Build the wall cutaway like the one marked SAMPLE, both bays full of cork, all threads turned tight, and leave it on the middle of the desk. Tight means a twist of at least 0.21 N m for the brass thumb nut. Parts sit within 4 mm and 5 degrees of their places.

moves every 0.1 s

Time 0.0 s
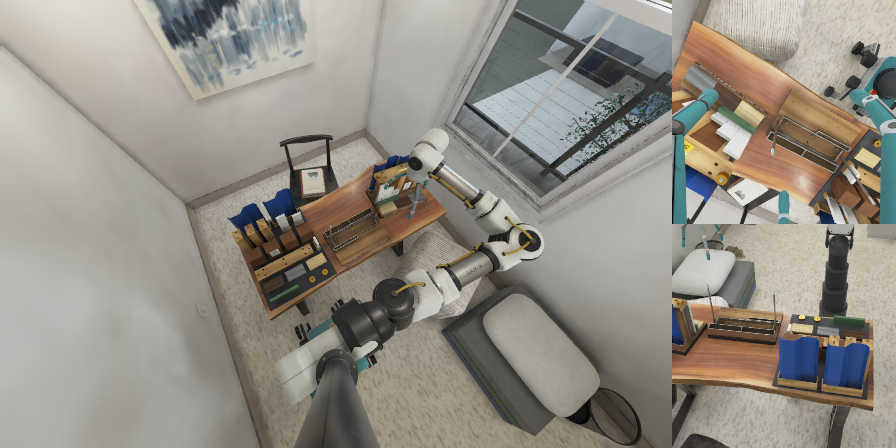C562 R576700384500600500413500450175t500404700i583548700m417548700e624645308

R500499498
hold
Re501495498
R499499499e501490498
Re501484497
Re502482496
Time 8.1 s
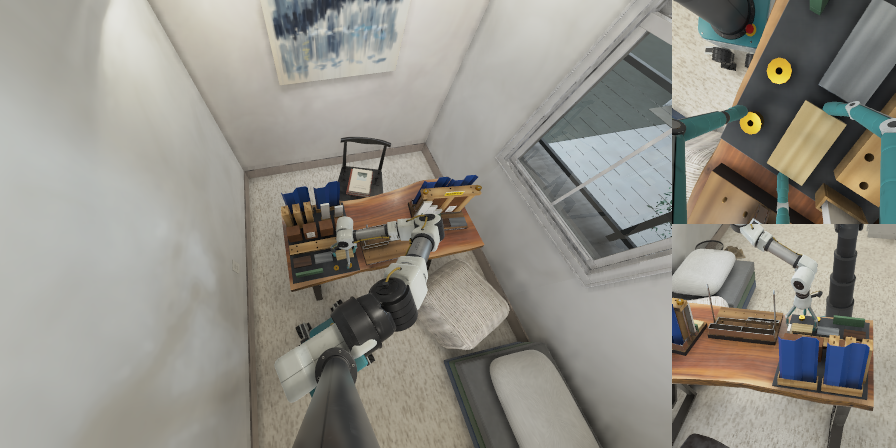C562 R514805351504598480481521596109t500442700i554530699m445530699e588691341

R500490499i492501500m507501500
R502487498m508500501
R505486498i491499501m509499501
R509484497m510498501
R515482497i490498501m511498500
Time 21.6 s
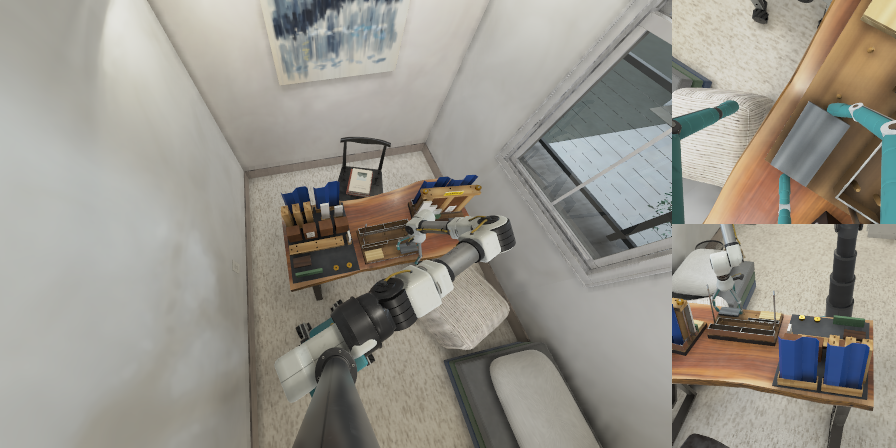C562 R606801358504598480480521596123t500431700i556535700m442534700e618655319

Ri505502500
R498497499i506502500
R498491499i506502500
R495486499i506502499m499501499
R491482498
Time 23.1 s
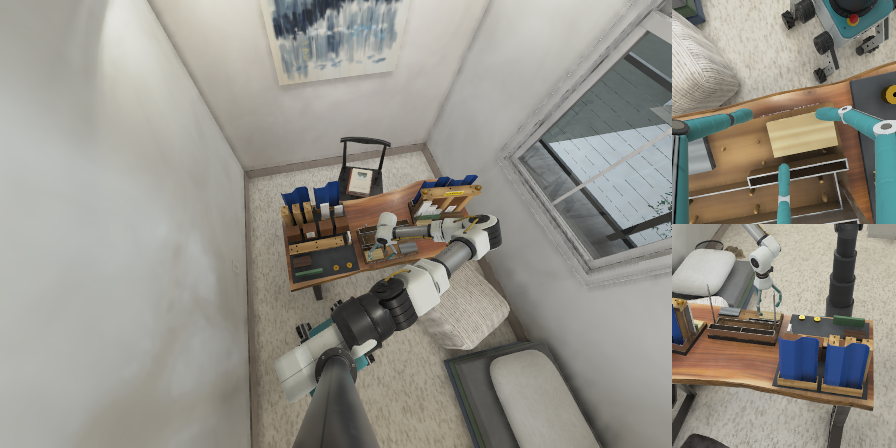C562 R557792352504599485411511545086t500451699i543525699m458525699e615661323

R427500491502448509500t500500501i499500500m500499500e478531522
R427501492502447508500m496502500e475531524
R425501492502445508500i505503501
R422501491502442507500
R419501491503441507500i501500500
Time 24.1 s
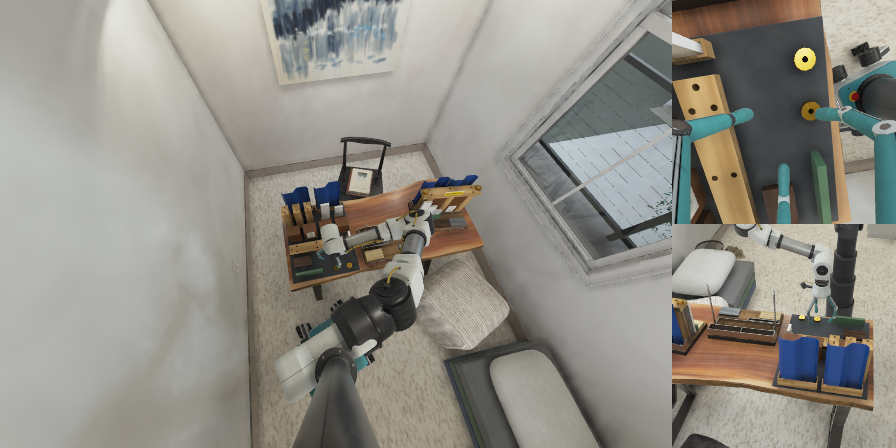C562 R492795347501600496460497408088t500450700i544525699m456525699e580691346

R420503491503453503500
R422504491503458502500
R428507490502464502500
R436510491502472501500
R450513492502481501500
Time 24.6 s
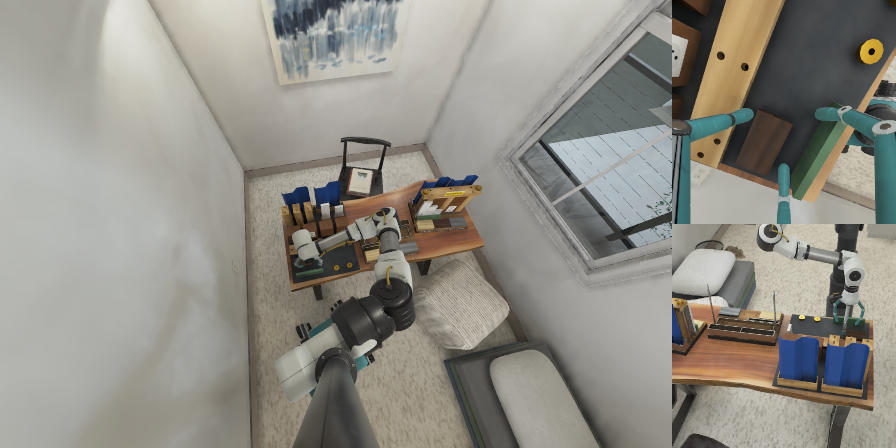C562 R463798345501600499514499401088t500450700i544525699m456525699e552698353

R465515495501490501500
R480513496
hold
R497503498
hold
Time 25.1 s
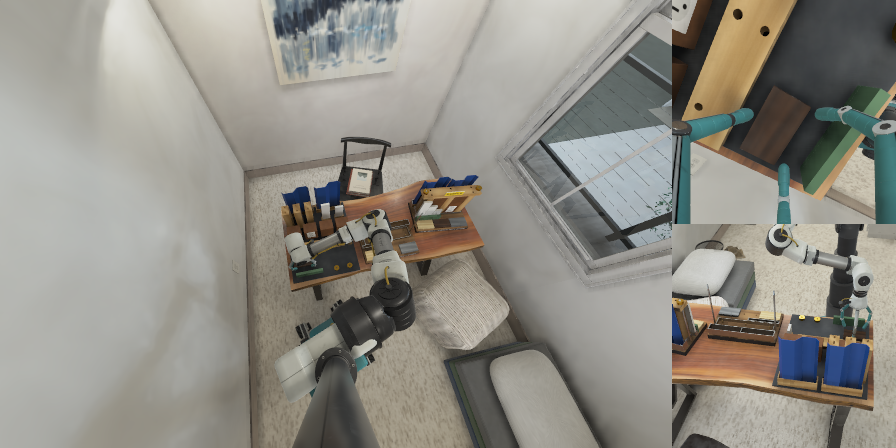C562 R456802344500600500519500402088t500450700i544525699m456525699e543702352

hold
hold
Re499495503
Re495486508
Re490475514
Re486467517
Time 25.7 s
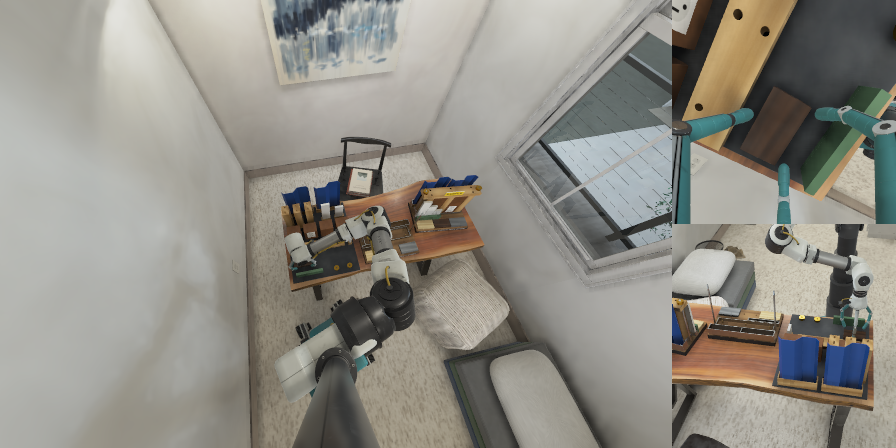C562 R456802344500600500519500402088t500450700i544525699m456525699e541698354

Re483464517
Re481463516
Re479463514
Re480465512
hold
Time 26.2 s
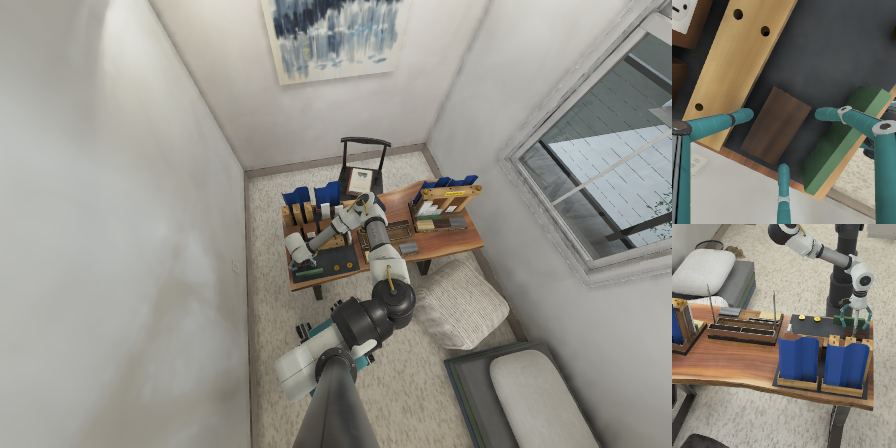C562 R456802344500600500519500402088t500450700i544525699m456525699e533683361

hold
hold
hold
hold
R499504499
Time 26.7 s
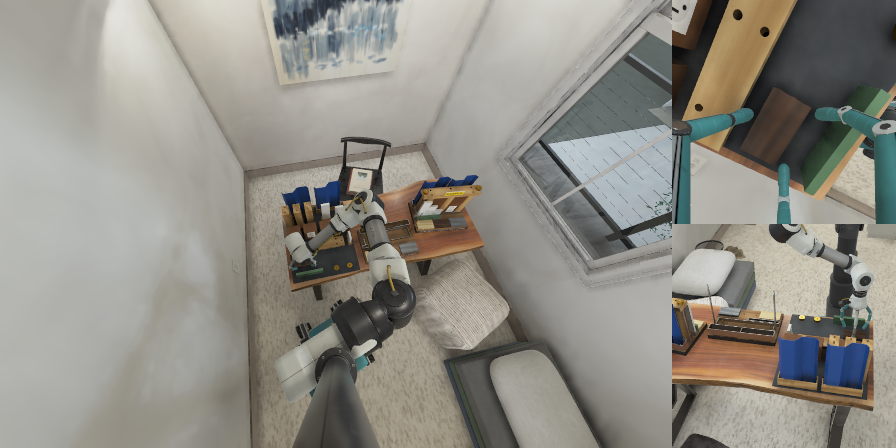C562 R456802344500600500519500402088t500450700i544525699m456525699e531680362

R499508498t500503499i498499500m503499500
R499511498t500508499i493496500m507496500
R499510499t500501500i499499500m501499500
R500506499t500505500i493496500m507496500
Rt500509499i489494499m511494499
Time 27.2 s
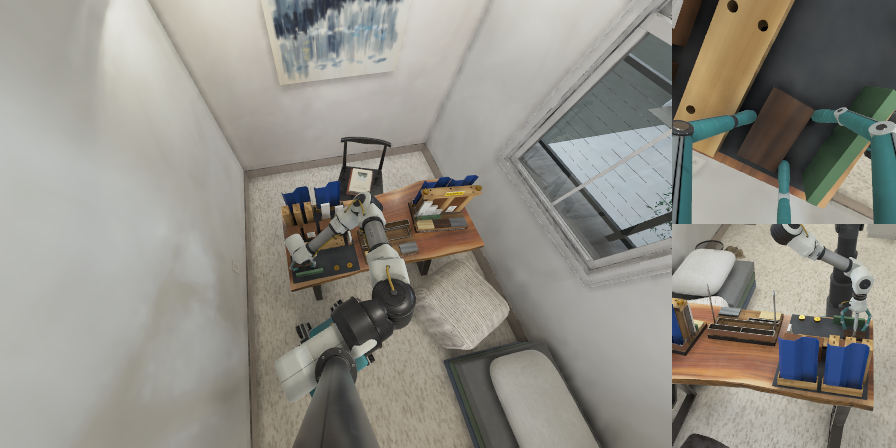C562 R456806344500600500519500402075t500456699i538522700m463522699e530683361

R500500499t500510498i488493498m512493498
Rt500513498i489492498m510492498
Rt500516498i491490498m509490498
Rt500517498i492489498m509489498
R502495499t500516498i493488498m508488498
R506487499
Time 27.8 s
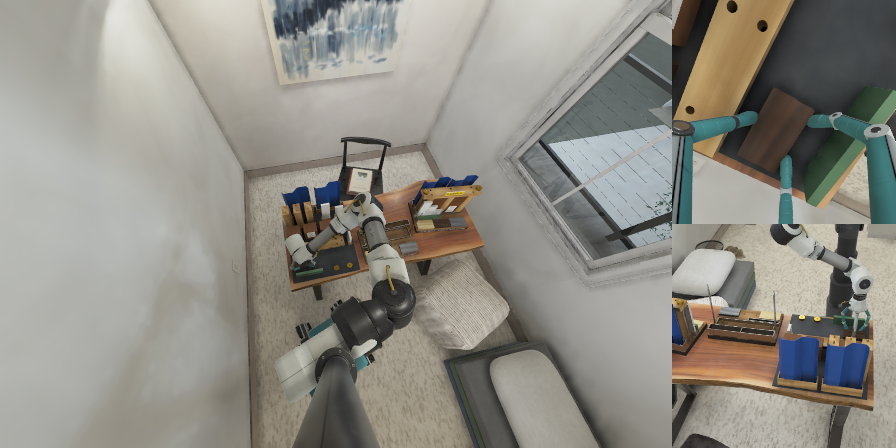C562 R456806344500600500519500402065t500457699i530521699m470521699e531683361

R517481501i494487498m506487498
R531478503
R549481505500499500500
R564484506i495487498m504487498
R574487507
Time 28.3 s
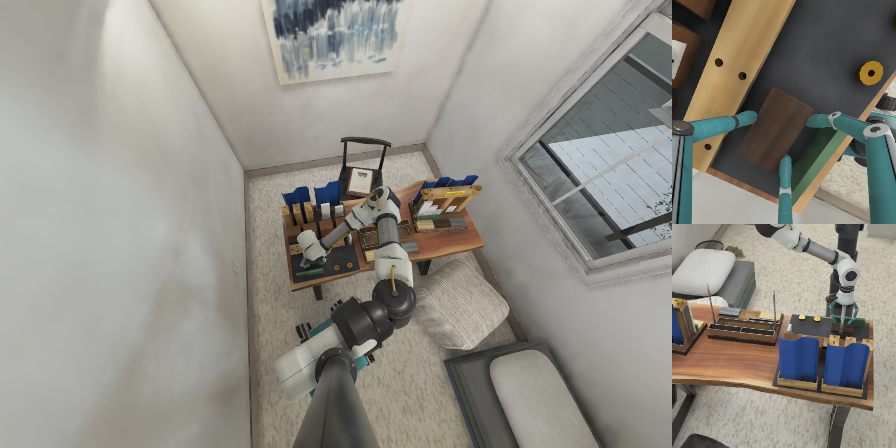C562 R473798346500600500520500402065t500456699i530520699m470520699e546677362

R578489507i489491498m511491498e581488487
R579491506e581490480
R580493506e582491473
R580493506i494490498m506490498e581491466
R580494506t500514498i495492498m505492498
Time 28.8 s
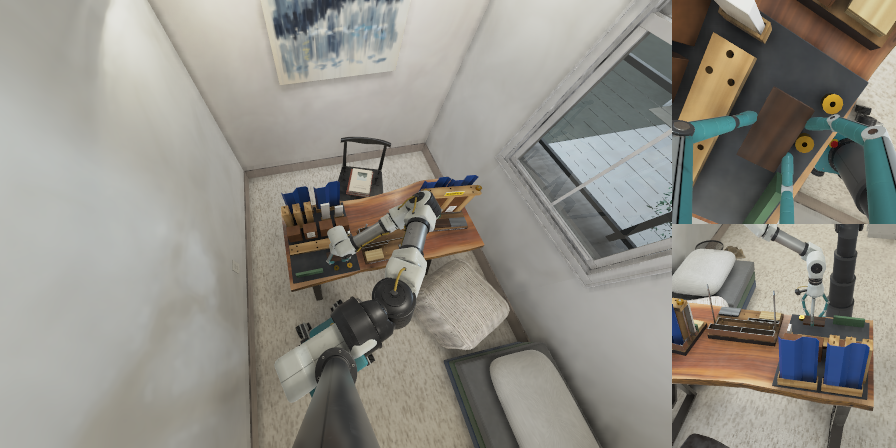C562 R506795349499600500520500402061t500457699i526520699m474520698e579672354

R580494506t500513499i497493499m503493499
R578494506t500512499i498493499m502493499
R578494505500499499500
R578495506
R579496507i497493499m503493499
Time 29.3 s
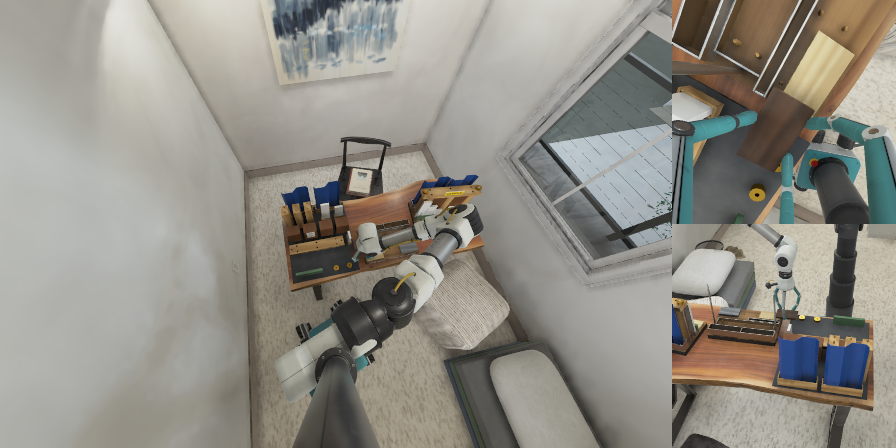C562 R538793352500600499521500402061t500456699i527521699m473521698e606665335

R579497509i496493499m504493499
R579498510
R577499510
R571502509
R562506508
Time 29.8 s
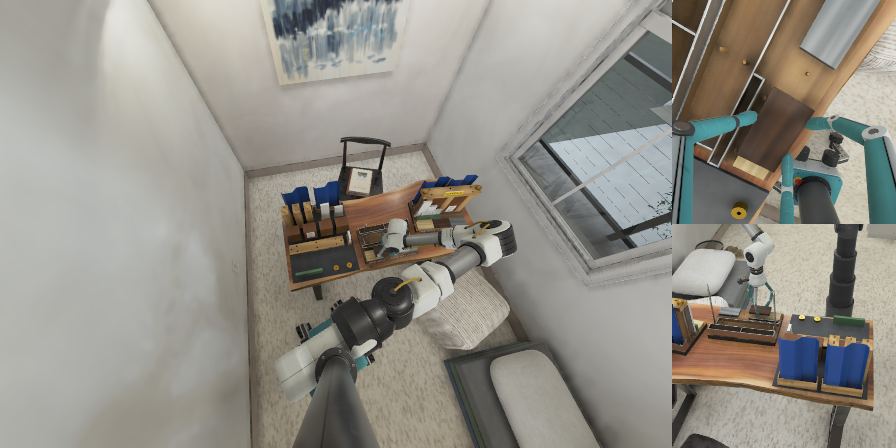C562 R570794356500600499521499402061t500456699i527521699m473521698e620657316

R547510506
R531514505
R517513502
R508509500i497493499m503493499
hold
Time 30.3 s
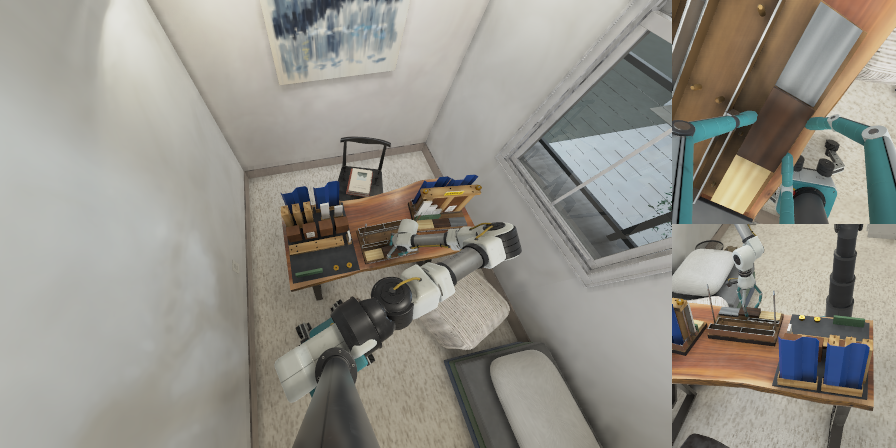C562 R581799358500600499521499402061t500456699i527521699m473521698e621656313

hold
hold
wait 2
R498499499
hold
hold
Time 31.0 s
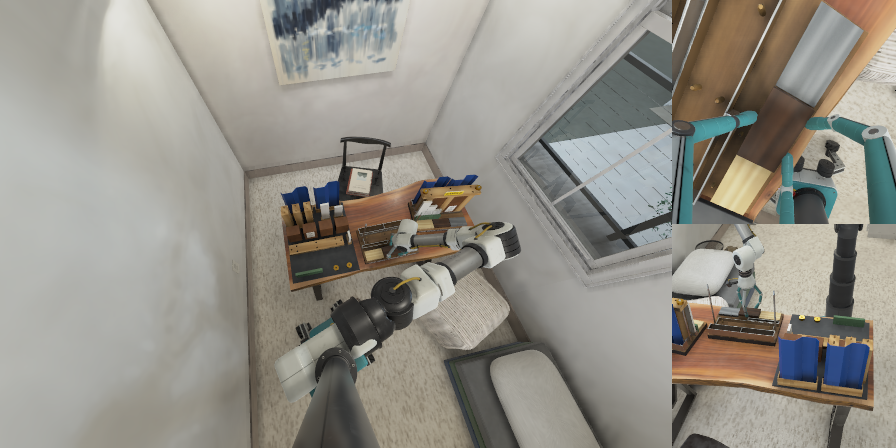C562 R581799358500600500521500402061t500456699i527521699m473521698e621656314

hold
R498502499
R497505498
R497507498
R499507498t500510499i498495499m502495499
R500505498t500503500i499498500m501498500
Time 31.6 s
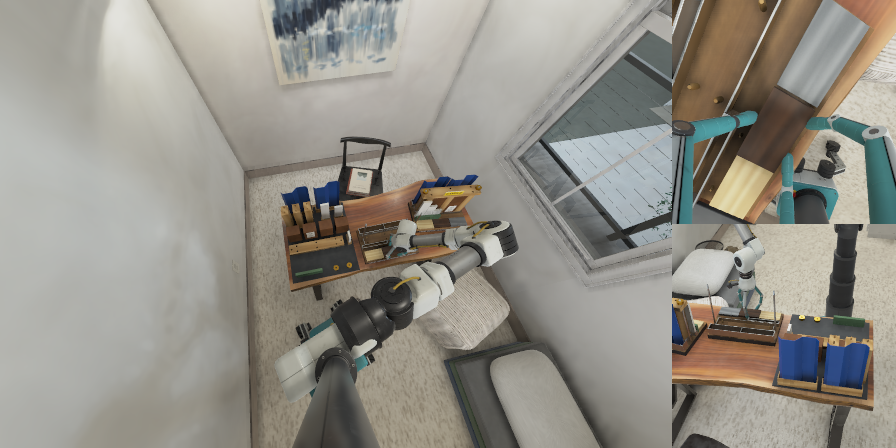C562 R581801358500600500521500402062t500457699i527521699m474521698e620657316

Rt500499500i500499500m499500500
Rt500499500i501500500m499500500
Rt500498500i502501500m498500500
Rt500498500i502501500m497501500
Rt500495500i507503500m492503500
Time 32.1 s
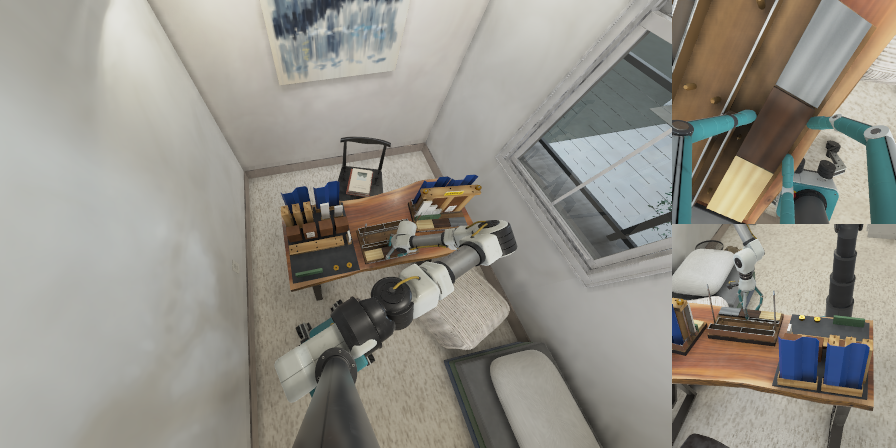C562 R581802358500600500521500402067t500454700i529522699m472522698e620657316

Rt500492500i513504501m486505501
Rt500495500i512503501m488503501
Rt500499500
Rt500503500i503500500m497499500
hold
hold
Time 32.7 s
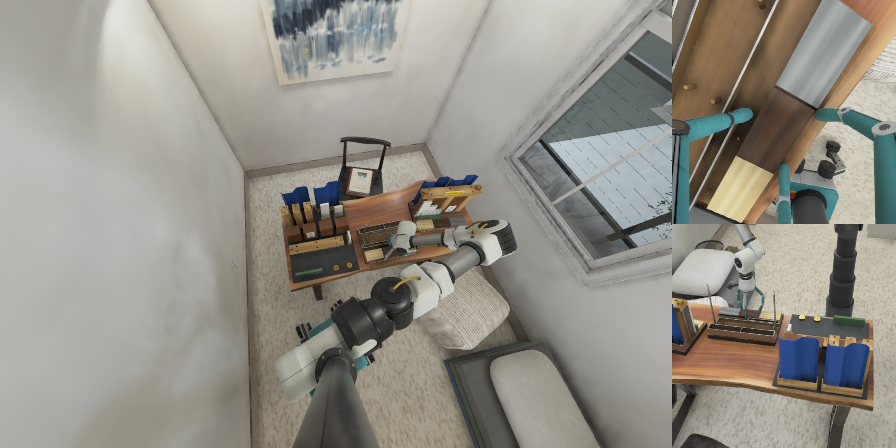C562 R581802358500600500521500402088t500450700i543526700m457525699e620657316

hold
R499493499
R498487498
R495483497
R492483495500501500500t500503500i498498500m502498500
R484484494500506500500t500508500i493495500m507496500
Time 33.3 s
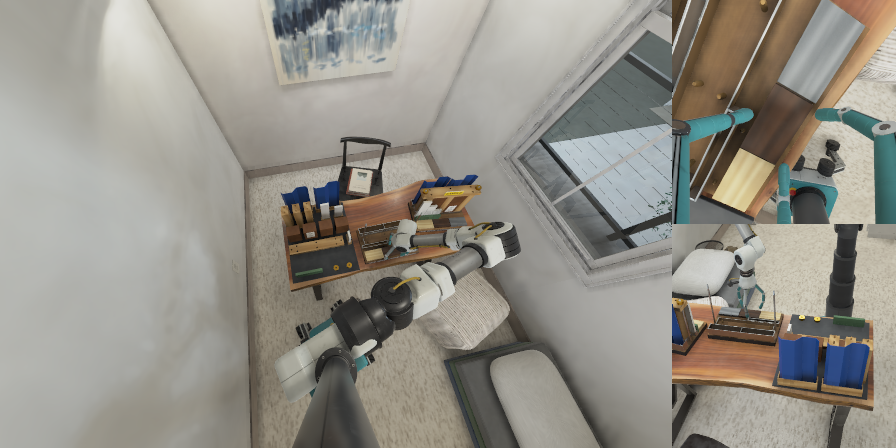C562 R579798357500600500521500402087t500451700i543525700m457525699e621655314

R475485493500512500500t500512500i490494500m510494500
R461486490500522500500t500512500i490494500m510494500
R448488487500532500500t500512500i489494500m510494500
R435490484500543500500t500512500i489494500m510494500
R427492482500553500500t500501500i499499500m501500500
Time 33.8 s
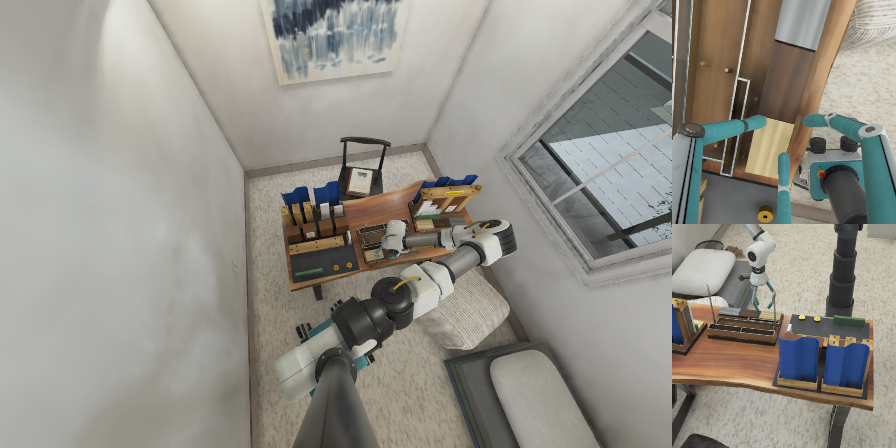C562 R563793354500600500487500401048t500470700i527516700m473516700e619657318

R424493481500560500500t500506498i493496498m507496498
R424494481500564500500t500503500i497498500m502499500
R425495481500566500500t500504500i496498500m504498500
R426496481500568500500t500499501i500500501m500500501
R426496482501569500500t500505499i493496498m507496499
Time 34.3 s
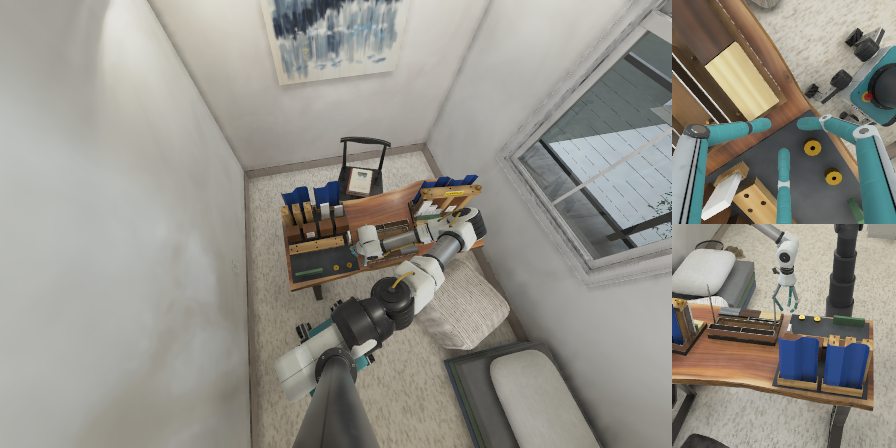C562 R532791346500600500414500448039t500475699i522513699m477513699e606667334

R427495482501569500500t500501500i499499500m501500500
R427495481501569501500t500502500i497498500m502499500
R426495481500569501500t500498501i503502501m498501501
R425496481500569501500
R422496480500568501500t500499500
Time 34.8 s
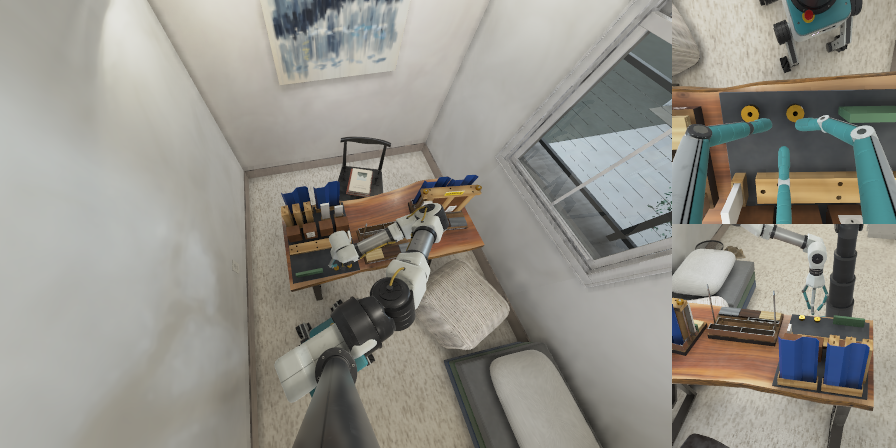C562 R502789340500600500410500543035t500476700i520512699m479512700e585682347

R422496480500564500500i501500500
R423497480501559500500
R430501482501550500500
R440505484501540501500e448530499
R456510489500526501500
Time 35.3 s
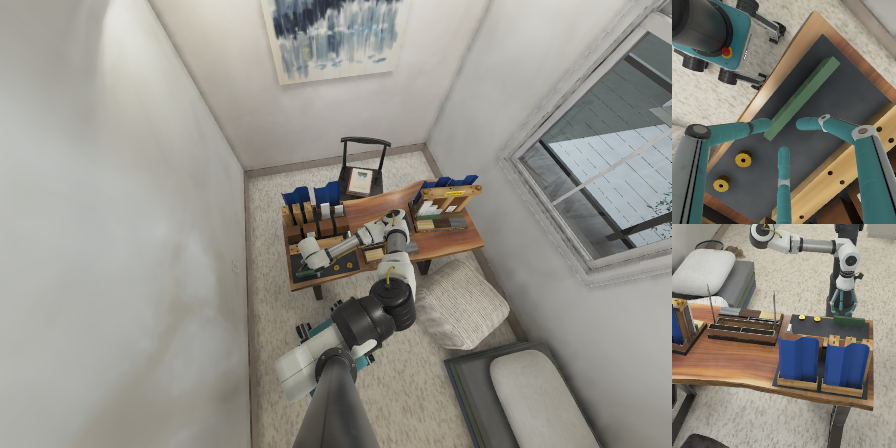C562 R472790333501600500469500595036t500476699i521512699m479512700e559700351

R471513492500514501500
R485511495
R494506497
hold
hold
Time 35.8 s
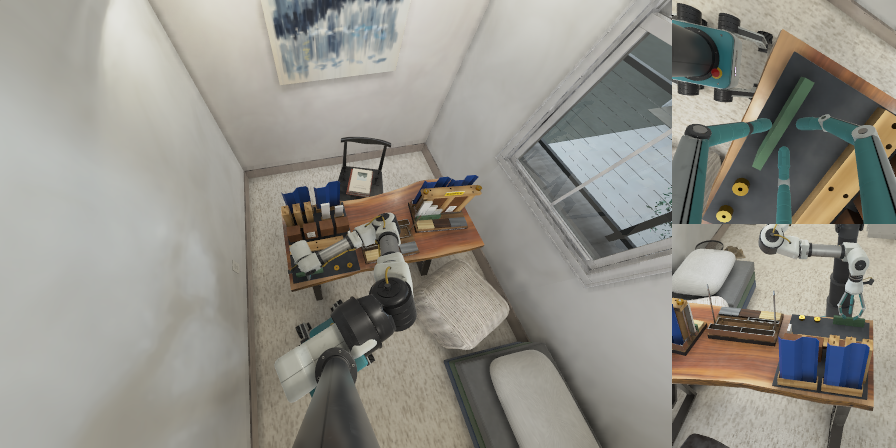C562 R465794331500600500481500598036t500476699i521512699m479512700e552704350

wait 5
R500499499
hold
hold
Re500494503
Re496484510
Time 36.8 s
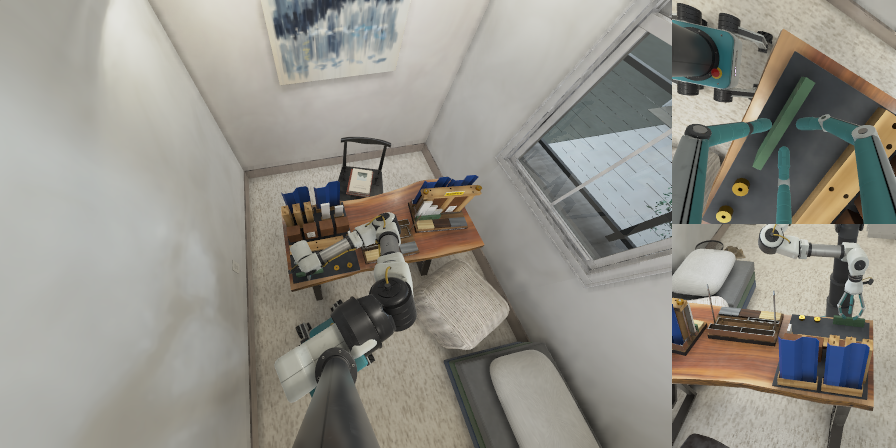C562 R465794331500600500480500598036t500476699i521512699m479512700e552704350

Re492473517
Re488467520
Re486464520
R500499498e484463519
Re483463517
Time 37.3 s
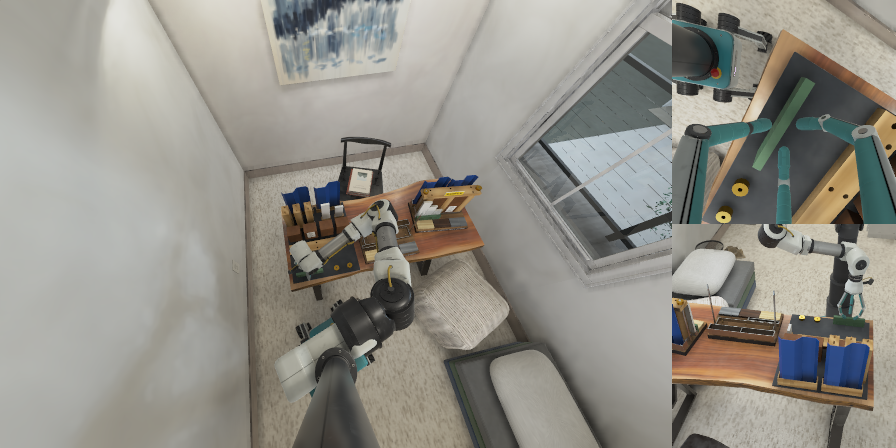C562 R465794331500600500480500598036t500476699i521512699m479512700e547691357

Re481464515
Re483468512
hold
hold
R500499499
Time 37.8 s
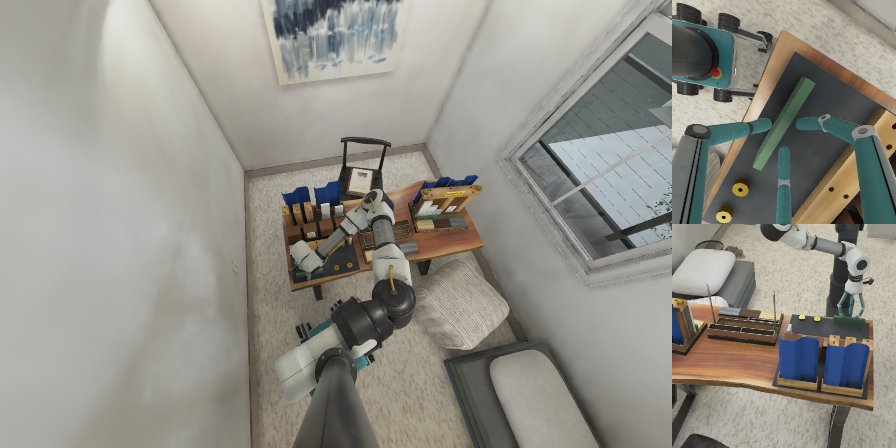C562 R465794331500600500480500598036t500476699i521512699m479512700e540681362

hold
hold
R500506499
R500512500t500503500i498499500m503498500
R501516499t500508500i493496500m508496500
R500515499t500512500i490494500m511494500e499506498
